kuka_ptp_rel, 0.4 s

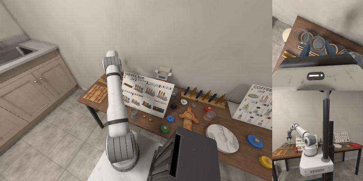R joints 55 62 52 -3 38 6, 531 -682 141, 24 -40 -88, -86 -52 0, 51. Torso joints 476. Base. Head -66 47. Camera -44 77 757, 28 -62 -73, -91 -41 0

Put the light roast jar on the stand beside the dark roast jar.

PTP_REL {A1 0.29, A2 0.18, A3 1.43, A4 0.10, A5 -1.63, A6 -0.28}
GRIP(41.1)
